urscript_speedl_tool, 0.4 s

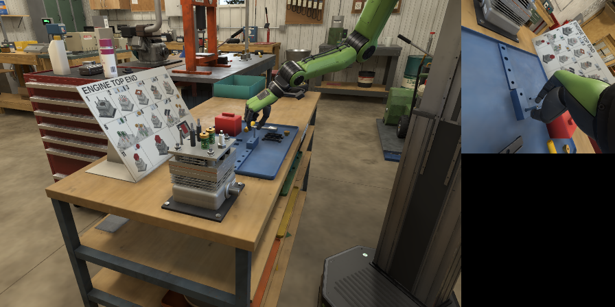R 84 345 985, -14 96 24, -94 -6 -33, 8, tips 15 30 124, 16 62 126, 6 43 74, -10 40 66. Base. Camera 1240, 0 42 91, 100 1 0

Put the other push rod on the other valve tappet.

speedl(in_tool([0.001, 0.000, 0.004, 0.00, 0.00, 0.00]), a=5)
rq_move(249)
set_thumb([0.000, 0.013, 0.000])
set_index([0.000, -0.016, 0.000])
set_middle([0.000, 0.000, 0.000])
set_ring([0.000, 0.000, 0.000])
set_base([0.000, 0.000, 0.000])
